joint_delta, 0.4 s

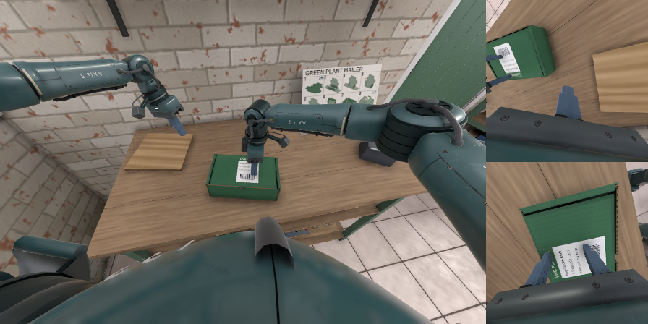R joints 89 6 -104 73 -89 76 -26, 496 22 92, 3 0 -100, -100 -6 -3, 60. L joints 104 51 -112 79 -64 73 0, 536 286 182, 2 -30 -95, 37 89 -27, 0. Torso joints 457. Base. Head 8 48. Camera 106 11 533, 67 9 -74, 13 -99 0

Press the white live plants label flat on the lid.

R512516502549501507532500 L500500500501500500501500 B500500500
